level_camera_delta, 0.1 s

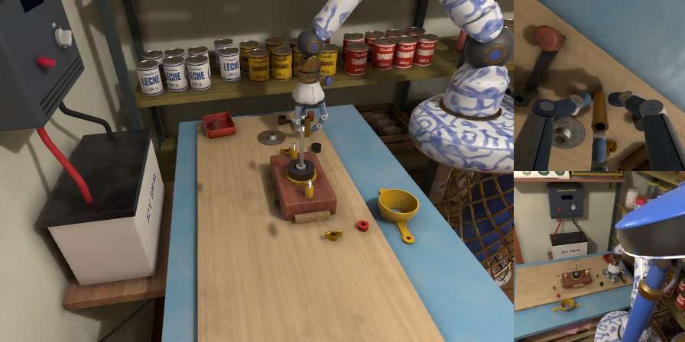R 129 544 948, 0 100 0, 23 0 -97, 28, tips 0 -22 147, 19 11 146, -19 11 146. Base. Camera 593, -3 60 80, 100 5 0

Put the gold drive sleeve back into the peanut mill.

R501506500500500500491t500506500i497498500m503498500 B500500500
